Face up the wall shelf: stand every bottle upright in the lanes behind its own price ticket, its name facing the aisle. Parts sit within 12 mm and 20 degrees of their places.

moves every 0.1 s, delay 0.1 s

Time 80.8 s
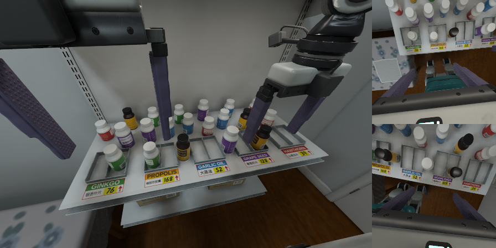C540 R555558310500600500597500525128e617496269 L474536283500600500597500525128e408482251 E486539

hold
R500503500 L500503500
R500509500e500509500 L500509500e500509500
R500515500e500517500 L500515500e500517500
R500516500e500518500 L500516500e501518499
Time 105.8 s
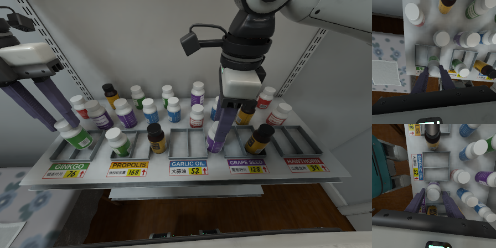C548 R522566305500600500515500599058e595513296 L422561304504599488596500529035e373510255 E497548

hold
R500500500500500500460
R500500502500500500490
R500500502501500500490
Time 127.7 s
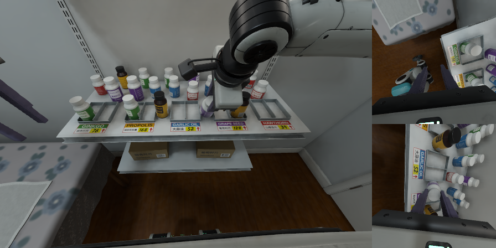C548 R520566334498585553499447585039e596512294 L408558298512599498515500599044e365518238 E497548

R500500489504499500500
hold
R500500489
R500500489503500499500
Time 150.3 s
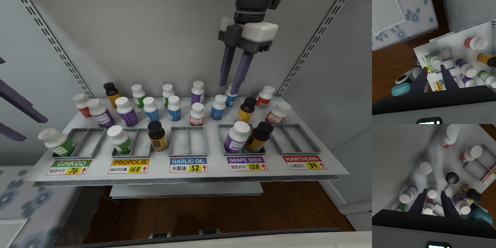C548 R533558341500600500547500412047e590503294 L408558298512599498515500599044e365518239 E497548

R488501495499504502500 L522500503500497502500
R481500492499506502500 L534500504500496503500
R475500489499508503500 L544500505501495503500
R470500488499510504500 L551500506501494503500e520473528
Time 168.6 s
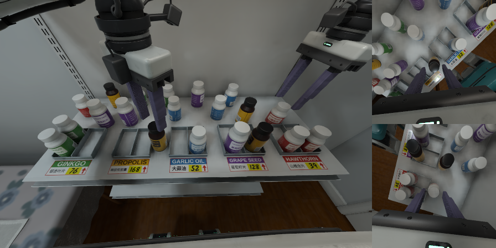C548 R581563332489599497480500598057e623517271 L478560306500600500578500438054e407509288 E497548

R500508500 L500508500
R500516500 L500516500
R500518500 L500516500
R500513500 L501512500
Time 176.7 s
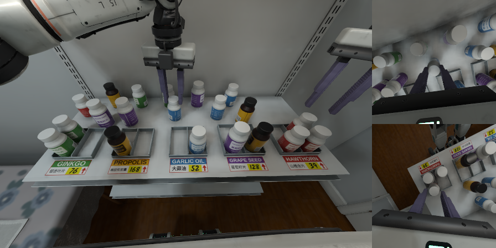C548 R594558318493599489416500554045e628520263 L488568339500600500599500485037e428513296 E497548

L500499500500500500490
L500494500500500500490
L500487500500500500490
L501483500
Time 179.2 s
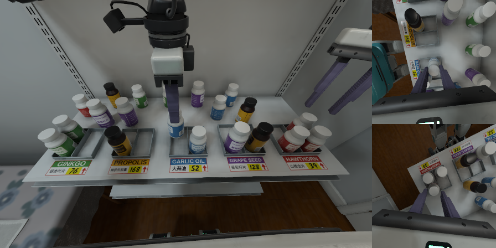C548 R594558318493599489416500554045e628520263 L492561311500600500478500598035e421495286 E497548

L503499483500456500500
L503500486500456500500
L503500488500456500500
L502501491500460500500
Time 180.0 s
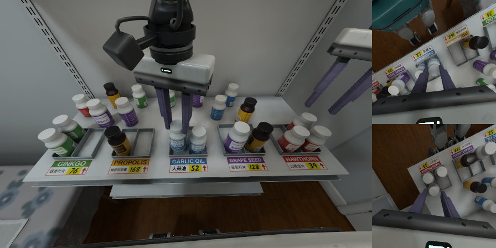C548 R594559318493599490416500554045e628520263 L494562303500600500405500531035e423485279 E497548

L500514500e500503503
L500513500e500504503
L500510500500500500510e500503502
L500506500500500500508
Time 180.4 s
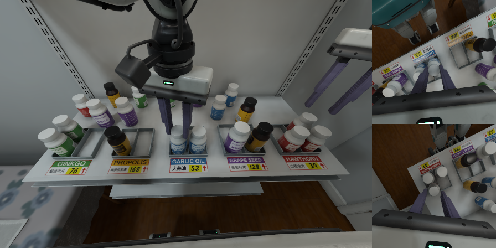C548 R594558318493599489416500554045e628520263 L494568303500600500404500528035e424486280 E497548

hold
hold
hold
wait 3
R499499501500500500511 L500493500
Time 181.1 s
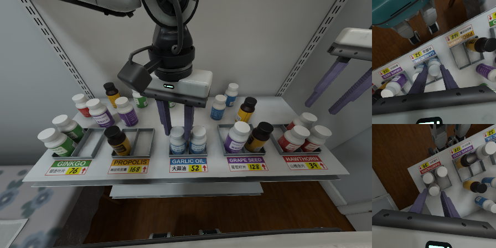C548 R594558318493599489416500554045e628520263 L494569303500600500404500528043e424486281 E497548

R496497501501500500500 L500487500
R491498503502500499500 L500485500
R485499505502500498500 L499485500500501500513
R476500508503500498500 L498485502500503500500
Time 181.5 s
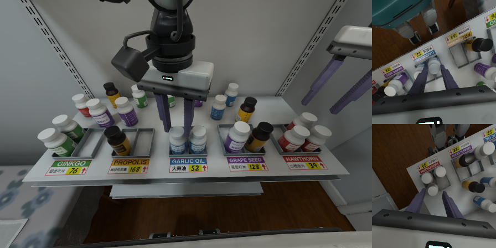C548 R592558319494599491416500554056e628519264 L494564303500600500404500528043e423485280 E497548

R468500511505500497500 L497486505499507500500
R460500514507501496500 L491491512499519500500
R454500516508501495500e481485522 L484497520498532501500
R451500517509500494500e477483524 L475500532498541502500
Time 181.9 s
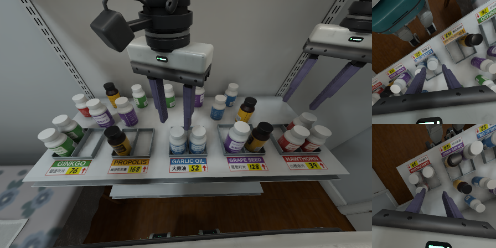C548 R578558324499600498416500555056e623516270 L492558306500600499410500543056e421486280 E497548

R451500517510500494500e473483525 L468500542498547502500
R451500517510500494500e470484525 L463500547499549502500
R452500517510500494500e466484525 L461500550499548502500
R455500516510500495500e465486523 L461500551500548503500
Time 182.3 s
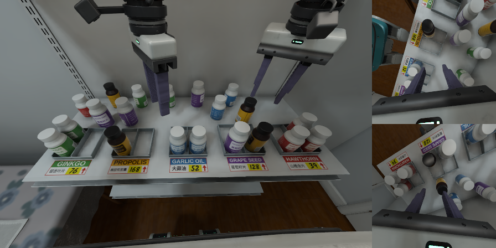C548 R557558331509599512416501555056e611508282 L479558322496600498456500590056e417496286 E497548

R459500515509500495500e465488520 L462501550501548503500
R464501513507500496500e467491517 L464500548502549503500
R469503511506500497500e470494514 L466500545502549503500
R476506508505500498500e477497510 L473503537502547503500
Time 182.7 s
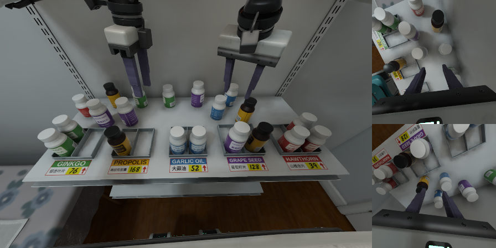C548 R537558338518595526417501555056e592502292 L460559347492600503536500593056e415504290 E497548

R483507506503500499500 L480507528502542502500
R490505503 L488506518503530502500
R495502502501500500500 L494504509502517501500
L498501504501507501500
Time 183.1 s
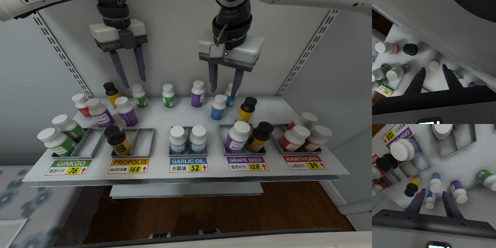C548 R530560340520594529417500556056e587502294 L452561357493599509578500562056e414508291 E497548

hold
hold
L501500500
hold
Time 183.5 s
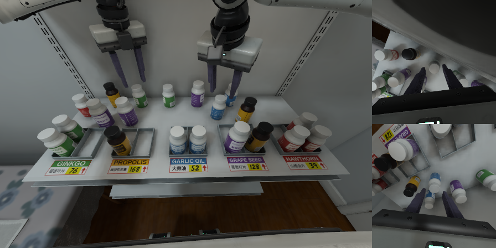C548 R530560341520593530417500556056e587502295 L451561358492599510580500560056e414508291 E497548

hold
R500510500 L500509500500501500500
R500519500 L500517500
R500519500 L500518500
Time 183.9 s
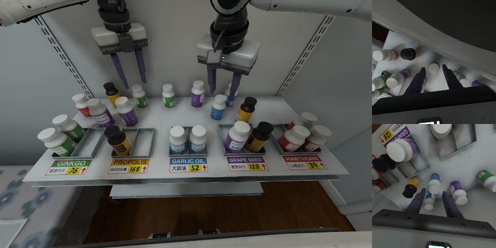C548 R530564341520593530417500556056e587504295 L451565358492599510581500559056e413509291 E497548

R501514500 L500513500e497502500
R500507499 L500506499
R500502500 L500501500500500499500
R500501500
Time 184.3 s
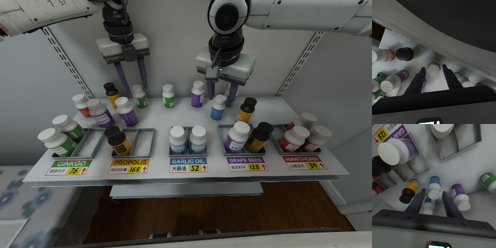C548 R530568340520593530417500555056e588506296 L451568358493599510581500559056e412510291 E497548

R500500500500500499460 L500500500500500500460
R500500500500500499460 L500500500500500500460
R500500500500500500460 L500500500500500500460
R500500500500500500460
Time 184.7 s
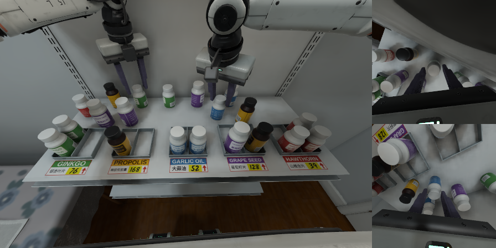C548 R530568341520593530417500556036e587506296 L451568358493599510581500559037e412510291 E497548

R500500500500500500490 L500500500500500500463
R500500500500500500490
R500499500500500500490 L500499500
R500494500500500500490 L500494500
R500487500 L500487500
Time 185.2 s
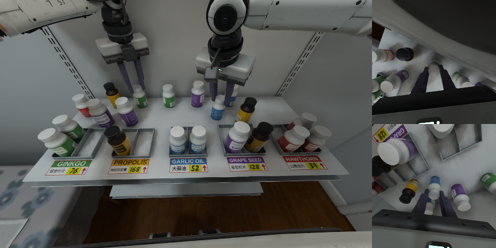C548 R530568340520593530417500556035e587505296 L451568358493599510581500559035e412510291 E497548

R500482500 L501482500
R500482500 L501482500
R500489500 L500489500
hold
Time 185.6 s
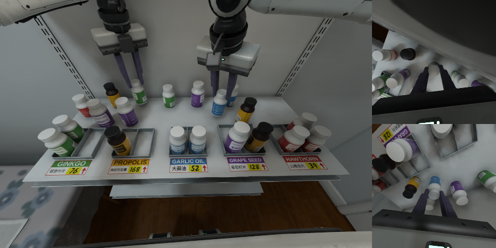C548 R530561341520593530417500555035e587503295 L451561358493599510581500559035e413507291 E497548

hold
hold
R499500500500501500500 L501500497
R499500499500504501500 L503500494500499500500
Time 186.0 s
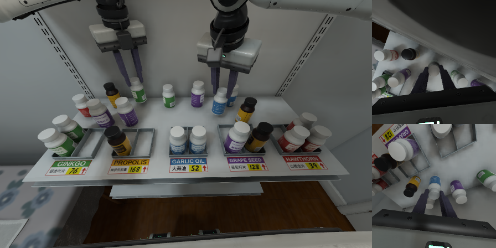C548 R530561341520593530417500556035e587503295 L451561358493599510581500559035e413507290 E497548

R498500497500510500500e492495500 L508500487500497500500
R497500496500516500500 L514500479500496500500
R495499494500524500500 L519499468500493500500
R492500490500529500500e474489503 L522499459499490500500
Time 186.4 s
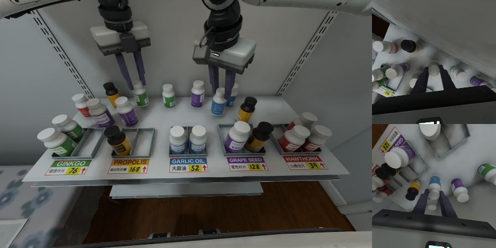C548 R529561339525593525429500570035e583501296 L456561350492599510578500563035e412506289 E497548

R489500487500531500500e471485500 L518500455499488500500
R487499485500532500500e470484497 L511500455499485500500
R485500482500533500500e470486496 L501500457499483499500
R483499481501533500500e472491498 L491500462499482499500
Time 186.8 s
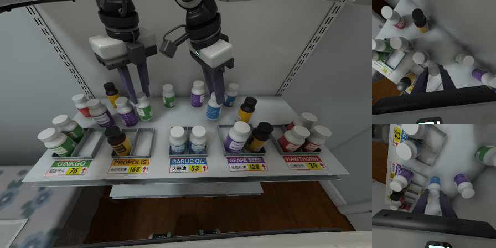C548 R524561333534593510470500595035e571496296 L463561331490599509563500577035e407503286 E497548

R481499480501533500500e476497500 L482499468499481500500
R482500479500533500500e480500501 L474500474499481500500
R484501481500533500500e484501501 L465500481499481500500
R484500483500533500500e488502501 L459500486499481500500
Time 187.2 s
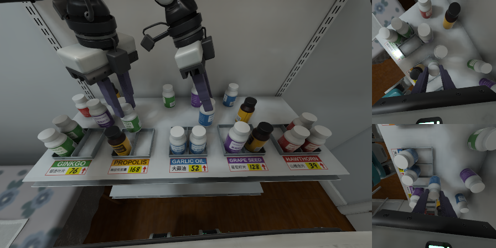C548 R515561323535593491526500596035e558494295 L451561317489599505536500593035e394501276 E497548

R486500485500533500500e493502501 L454500484499482500500e468505472
R489500487500533500500e497501500 L452500479500484501500e467507467
R491500489500532501500e501500500 L457499476500487501500e469510467
R492499492500531500500e505499500 L464499476500490501500e474511470
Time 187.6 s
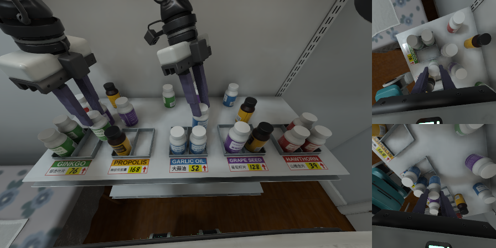C548 R510561317526593475569500572035e557494296 L431561309488599502512499599035e380505262 E497548

R495500495500526500500e506499500 L473500480499492500500
R497502497500520500500e508503502 L481502485499495500500
R498504498500512500500 L489504491499497501500
R499506499500506500500 L494506496
